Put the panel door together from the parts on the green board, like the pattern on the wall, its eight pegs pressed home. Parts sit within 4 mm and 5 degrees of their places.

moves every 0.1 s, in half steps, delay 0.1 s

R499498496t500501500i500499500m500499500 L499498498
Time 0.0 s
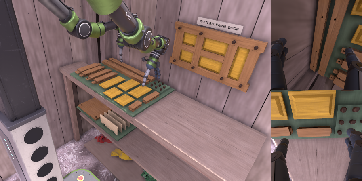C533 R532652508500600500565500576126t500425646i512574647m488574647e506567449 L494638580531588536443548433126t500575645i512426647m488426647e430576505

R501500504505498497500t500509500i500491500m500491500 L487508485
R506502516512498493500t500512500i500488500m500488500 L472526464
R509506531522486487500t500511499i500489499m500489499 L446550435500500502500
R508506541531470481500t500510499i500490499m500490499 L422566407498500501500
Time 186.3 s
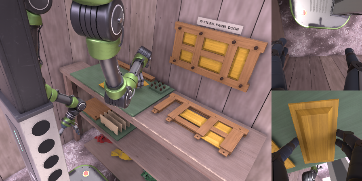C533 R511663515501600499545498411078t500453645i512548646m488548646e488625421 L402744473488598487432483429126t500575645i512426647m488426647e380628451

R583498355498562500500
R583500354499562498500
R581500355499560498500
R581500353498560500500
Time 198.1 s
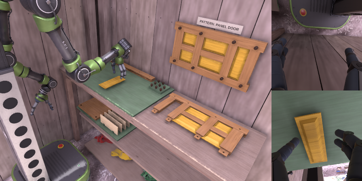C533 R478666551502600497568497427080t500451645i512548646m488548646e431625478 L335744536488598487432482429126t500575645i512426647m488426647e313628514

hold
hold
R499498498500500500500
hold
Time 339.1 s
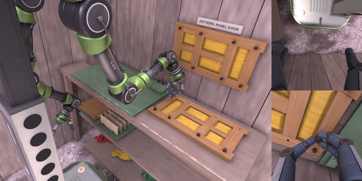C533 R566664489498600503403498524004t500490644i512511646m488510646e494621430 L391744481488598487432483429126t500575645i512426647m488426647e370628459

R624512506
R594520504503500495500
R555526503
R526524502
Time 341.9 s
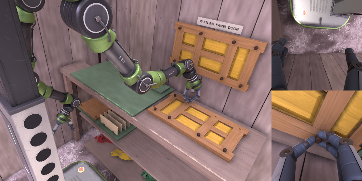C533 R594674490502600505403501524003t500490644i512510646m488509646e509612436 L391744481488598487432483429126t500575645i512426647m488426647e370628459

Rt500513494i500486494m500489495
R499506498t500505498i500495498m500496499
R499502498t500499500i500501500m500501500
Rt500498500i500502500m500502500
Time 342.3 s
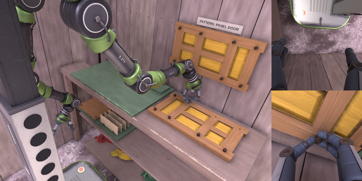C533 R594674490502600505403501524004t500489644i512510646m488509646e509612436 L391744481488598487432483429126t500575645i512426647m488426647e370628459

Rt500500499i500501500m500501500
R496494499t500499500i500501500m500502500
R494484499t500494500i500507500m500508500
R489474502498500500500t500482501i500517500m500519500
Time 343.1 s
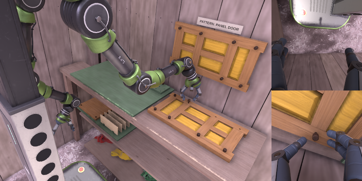C533 R592671491502600504403501524045t500468645i512530646m488531646e508612436 L391744481488598487432483429126t500575645i512426647m488426647e370628459

R461490509
R463496507
R468498506498500500500t500497500i500503500m500502500
R478500505
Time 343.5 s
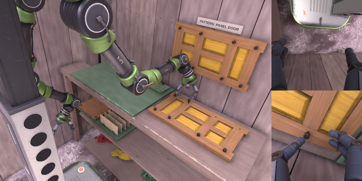C533 R586668492502600501403501524053t500465645i512534646m488535646e505614437 L391744481488598487432482429126t500575645i512426647m488426647e370628459

Ri500502500
hold
hold
R498504500
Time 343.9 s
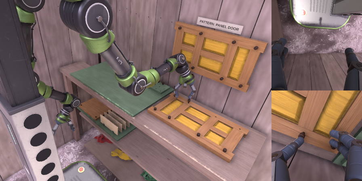C533 R583668493502600500403502524058t500462645i512537646m488536646e503615437 L391744481488598487432483429126t500575645i512426647m488426647e370628459

R499512498
R497520497
R497526497
R496532499
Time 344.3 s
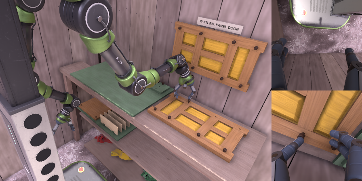C533 R583670493502600500403502524058t500461645i512537646m488536646e503615437 L391744481488598487432483429126t500575645i512426647m488426647e370628459

R494538499t500501501
R496536499
R493538496t500502501
hold
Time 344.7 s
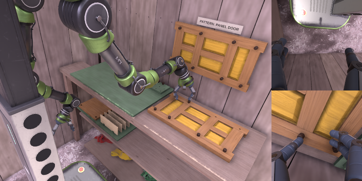C533 R584672493504600500403504524059t500460645i512537646m488536646e503615437 L391744481488598487432483429126t500575645i512426647m488426647e370628459

Rt500503501
hold
hold
hold
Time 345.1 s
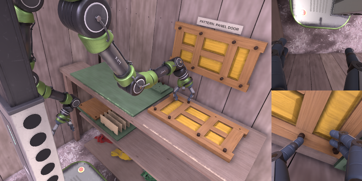C533 R583673493506600500403506524058t500462645i512537646m488536646e503615437 L391744481488598487432483429126t500575645i512426647m488426647e370628459

R497520497t500502502
R497510495
R495492495
R491474496
R472458495502496509500
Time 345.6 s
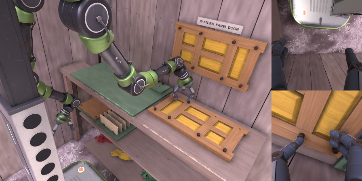C533 R583673493504600500403504524059t500461646i512537646m488536646e503615437 L391744481488598487432483429126t500575645i512426647m488426647e370628459

R447448497501492506500t500505499i500496500m500496500
R405458500501486506500t500512499i500488500m500488501
R374474502501480506500t500514499i500488500
R356490508501478504500t500513499i500488500m500488500
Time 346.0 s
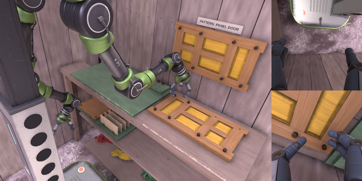C533 R574666493501600500402501519043t500470646i512530647m488530647e499618434 L391744481488598487432482429126t500575645i512426647m488426647e370628459

R357498519501476504500t500506500i500490500m500494500
R382500545504478501500t500505500i500495500m500494500
R414500576507478498500t500501500i500499500m500498500
R452500612510480492500t500507498i500496499m500495499
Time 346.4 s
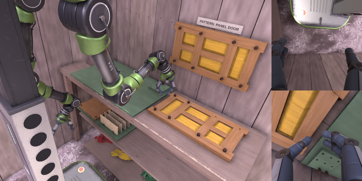C533 R554666496500600501400499508024t500479646i512520647m488521647e487624428 L391744481488598487432483429126t500575645i512426647m488426647e370628459

R481500637512480486500t500501500i500497500m500497500
R499500656514482485500t500506498i500495499m500495499
R506500662514482483500t500498500i500500501m500499500
R509498659516482483500
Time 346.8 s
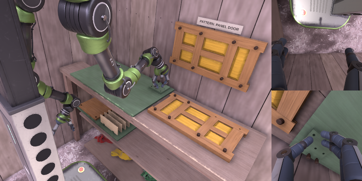C533 R549666520506600507400506496015t500485644i512516646m488516646e487620437 L391744481488598487432482429126t500575645i512426647m488426647e370628459

R508496646516484485500t500497501
R506496619513486489500
R504496585510490492500
R502498550
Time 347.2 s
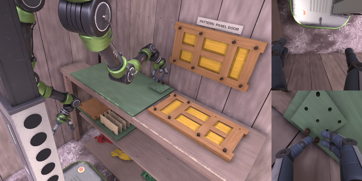C533 R551666543512598515402514488019t500482645i512518647m488517646e490611452 L391744481488598487432482429126t500575645i512426647m488426647e370628459

R503498523505496497500
hold
hold
hold
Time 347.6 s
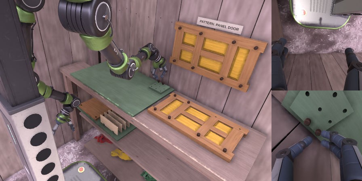C533 R551666548514598517402516486019t500481645i512518647m488517646e491607456 L391744481488598487432483429126t500575645i512426647m488426647e370628459

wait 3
R501500496
hold
hold
R502504499
R506510501498502500500
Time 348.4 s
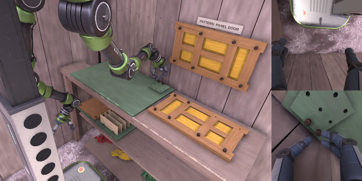C533 R552666547514597518402516486019t500481645i512518647m488517646e491607456 L391744481488598487432483429126t500575645i512426647m488426647e370628459

R507514504
R505518503
R504524501
R500528498
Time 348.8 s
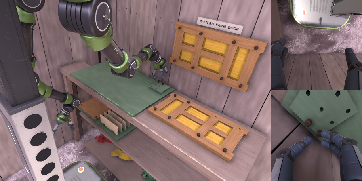C533 R552668548514598517402516487019t500481645i512518647m488517646e492606458 L391744481488598487432483429126t500575645i512426647m488426647e370628459

R500528498
R499522498
R499514498
hold
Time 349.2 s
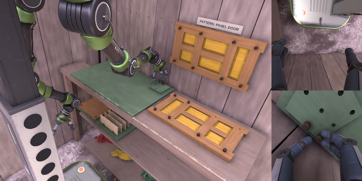C533 R553672548514598517402516487019t500481645i512518647m488517646e493605459 L391744481488598487432483429126t500575645i512426647m488426647e370628459

hold
hold
Rt500504500i500494499m500496500
hold
Rt500504500i500494500m500496500
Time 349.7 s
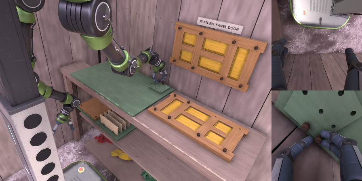C533 R553674548514598517402516487017t500482645i512517647m488516646e493605459 L391744481488598487432483429126t500575645i512426647m488426647e370628459

R500498498t500504500i500495500m500496500
Rt500504500i500495500m500496500
Rt500502499i500498499m500498499
Rt500508496i500493497m500494497
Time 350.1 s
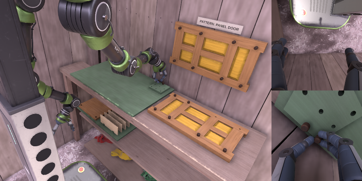C533 R553674548514598517402516487009t500486646i512511647m488512647e493605459 L391744481488598487432483429126t500575645i512426647m488426647e370628459

Rt500514493i500488494m500489495
Rt500515493i500487494m500488495
Rt500511496i500490496
Rt500508497i500493497m500490496
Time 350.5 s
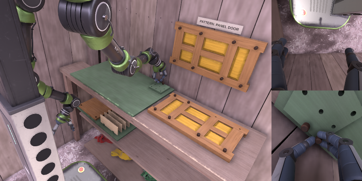C533 R553674548514598517402516487005t500489644i512509646m488512646e493605459 L391744481488598487432483429126t500575645i512426647m488426647e370628459

R500498498500500498500
hold
hold
Rt500509496i500491497m500489496
